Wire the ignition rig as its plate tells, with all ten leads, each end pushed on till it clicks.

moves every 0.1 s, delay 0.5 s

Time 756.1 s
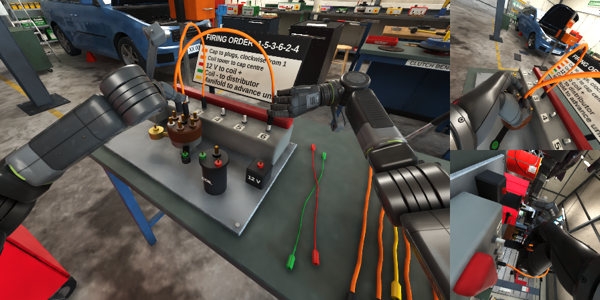C540 R531567377421534551443488419000t518536606i519553608m507545562r489544556l478542551e582566300 L470553369549553569582500442000t518464606i519446608m506454562r490457556l478458551e404565291 E500530

R500513500
R500515499t502516491i504484489
R500516500t502518489i504482487
R500518500t503521487i505480485
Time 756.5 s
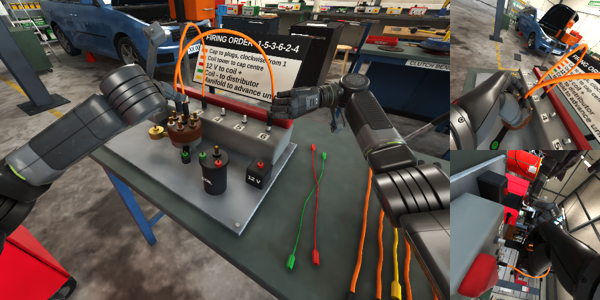C540 R531568378421534551443488419000t518536606i519553608m507545562r489544556l478542551e582567300 L470553369549553569582500442000t518464606i519446608m506454562r490457556l478458551e404565291 E500530

R500517499t503523485i505478483
Rt504525482i506476480
R500513500t504526481i506475479
hold
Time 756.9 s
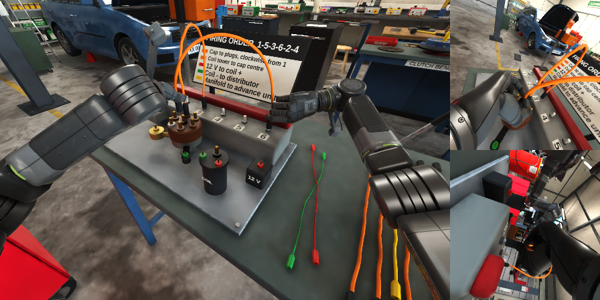C540 R531571378420532551443489419000t518536606i519553608m507545562r489544556l478542551e581568301 L470553370549553569582500442000t518464606i519446608m506454562r490457556l478458551e405565292 E500530

hold
hold
R500510499t504523484i506477482m500500501r500499501
R500507499499500499500t502512492i503489491m500499505r500498503l500499501
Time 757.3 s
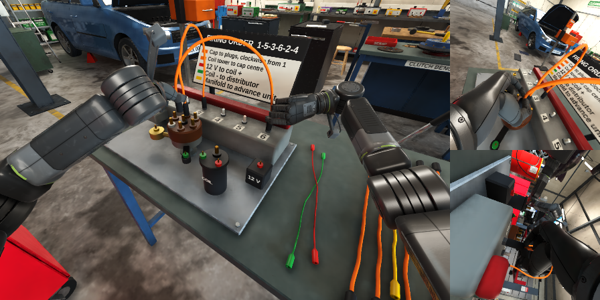C540 R531572379420532551443489419000t517537605i519554608m507545562r489544556l478542551e580568301 L470553370549553569582500442000t518464606i519446608m506454562r490457556l478458551e405565292 E500530

R500504499500500500500t501499500i500504498m499498510r500499505l501498505 L501499500
R500501499t500493503i499510500m499500507r500498505l501498508 L501499501
R500499498t500491504i498510501m500500503 L504501505
R500497497t501491503i499508501m500500502r500500502 L507503509501500500500
R503495495502500500500t500498499i500502500m500500502r500500502 L510506513
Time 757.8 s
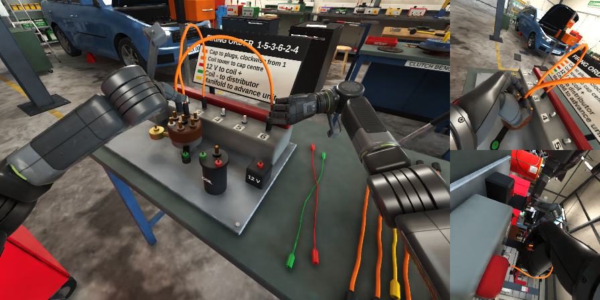C540 R531572379421533551443489419000t517537605i519554608m507545564r490542557l478542551e580567301 L470553370549553569582500442000t518464606i519446608m506454562r490457556l478458551e405565292 E500530

R506495493503500499500m500500502r500500502 L511508515
R510493491504500497500m500500502r500500502 L511508517501499501500
R514490488505500496500i500499500r500500502 L511507516
R519484485505500496500t500501500e522500491 L509506513
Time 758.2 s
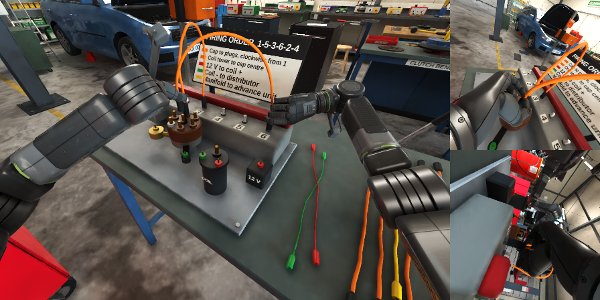C540 R531572378421533551443489419010t518529608i518564608m506544571r490541562l479539559e581568300 L471554372549553569582500442000t518464606i519446608m506454562r490457556l478458551e406565292 E500530

R522479482504500497500 L506504508
R521475482r500499501 L502502504
R518477485
R510485491500499500500 L500500500
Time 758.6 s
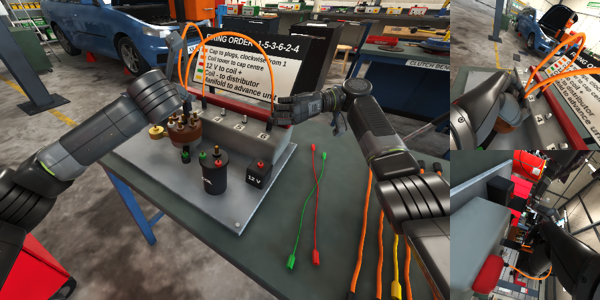C540 R535569375422533553443495418009t517530607i518564608m506544574r490541565l479540559e586571298 L476557379548553570582502443000t518464606i519446608m506454562r490457556l478458551e412567295 E500530

R504492496
R500498498
hold
hold
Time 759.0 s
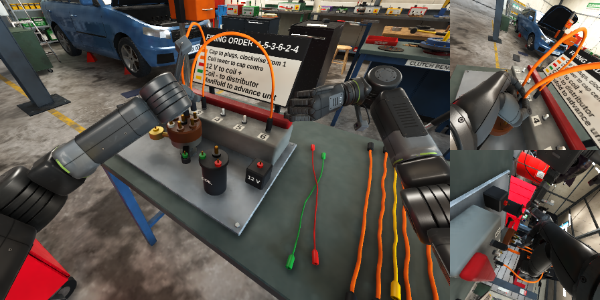C540 R544561369423533554442500418008t518530607i518564608m506544574r490540566l479540559e595570294 L477559382548553570582502443000t518464606i519446608m506454562r490457556l478458551e414567296 E500530

hold
hold
L500501498
L500504497
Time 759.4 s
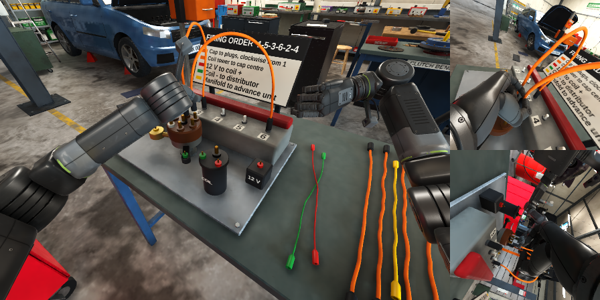C540 R545559368422533554443500418008t518531607i518564608m506544574r490540566l479540559e595569294 L477559382548553570582502443000t518464606i519446608m506454562r490457556l478458551e414567296 E500530

L500505498e498501499
L500504499
L500503499
L500503499
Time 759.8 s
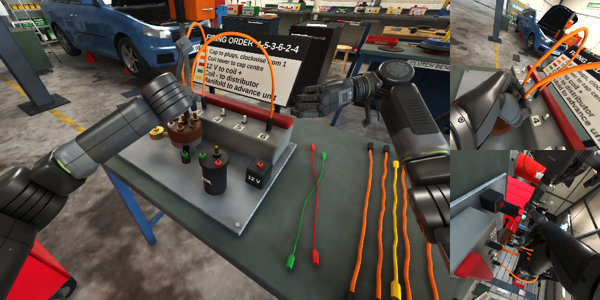C540 R545559368422533554443500418008t518531607i518564608m506544574r490540566l479540559e595569294 L477559382548553570582502443000t518464606i519446608m506454562r490457556l478458551e414568296 E500530

L499501499
L499500499
hold
hold
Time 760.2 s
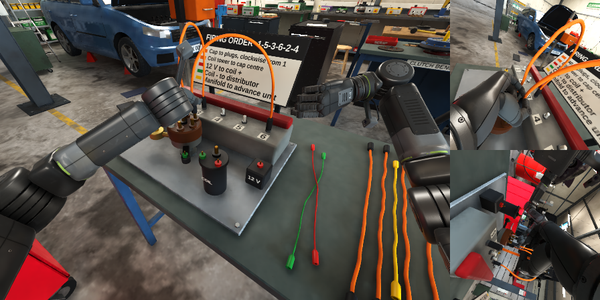C540 R545559368422533554443500418008t518531607i518564608m506544574r490540566l479540559e595569294 L478561381548553570582502443000t518464606i519446608m506454562r490457556l478458551e413568296 E500530

hold
L500504499
L500510500
L500514500
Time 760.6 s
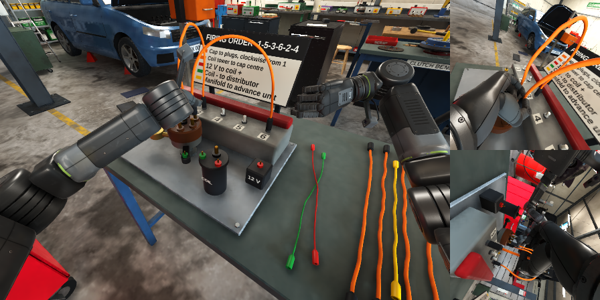C540 R545559368422533554443500418008t518531607i518564608m506544574r490540566l479540559e595569294 L478562381548553570582502443000t518464606i519446608m506454562r490457556l478458551e413568295 E500530

L499517500t501484491i503515490
L499517500t502481489i504518488
L499520501t502479487i504520486
L499520501t503477485i505522484
Lt503475483i505523482
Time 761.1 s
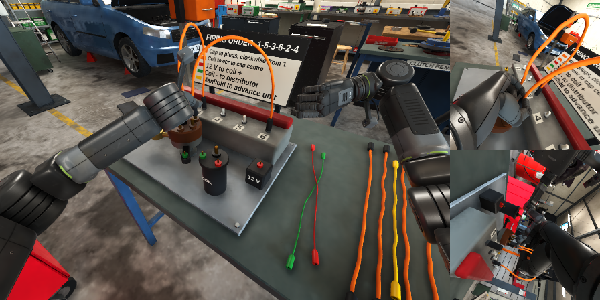C540 R545559368422533554443500418008t518531607i518564608m506544574r490540566l479540559e595569294 L478564382548552571582502443000t518464606i519446608m506454562r490457556l478458551e413570295 E500530

Lt503474482i505524481
hold
hold
R499496498500501499500i500499500 L498513500t503477485i505522484m500501501r500501501l500500501
